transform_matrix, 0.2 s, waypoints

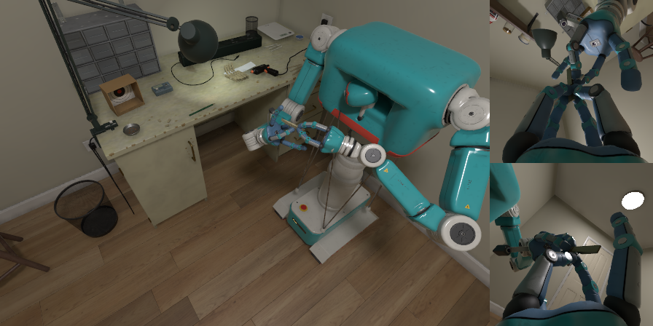R 409 -41 980, -20 69 70, 96 28 0, 0, tips 0 2 117, 75 0 122, 0 6 123, -76 0 122. L 401 -14 994, 48 -87 7, -3 -10 -99, 3, tips 0 8 122, 5 0 122, 0 -9 123, -5 0 123. Camera 881 372 1540, -37 -52 -77, -82 57 1
right matrix: 0.192 0.961 -0.198 0.409 -0.672 0.275 0.687 -0.041 0.715 0.001 0.699 0.980; gripper: 0.000; thumb: 0.000 0.002 0.117; index: 0.075 0.000 0.122; middle: 0.000 0.006 0.123; ring: -0.076 0.000 0.122
left matrix: -0.875 -0.035 0.482 0.401 -0.478 -0.097 -0.873 -0.014 0.077 -0.995 0.068 0.994; gripper: 0.003; thumb: 0.000 0.008 0.122; index: 0.005 0.000 0.122; middle: 0.000 -0.009 0.123; ring: -0.005 0.000 0.123

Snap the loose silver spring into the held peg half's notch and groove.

right matrix: 0.238 0.938 -0.251 0.409 -0.660 0.346 0.667 -0.043 0.713 0.007 0.701 0.980; thumb: 0.000 0.009 0.112; index: 0.076 0.000 0.122; middle: 0.000 -0.019 0.103
left matrix: -0.874 -0.036 0.485 0.401 -0.480 -0.096 -0.872 -0.014 0.078 -0.995 0.066 0.993; gripper: 0.000; thumb: 0.002 -0.023 0.094; index: -0.032 0.000 0.081; middle: 0.002 0.034 0.068; ring: 0.036 0.000 0.072
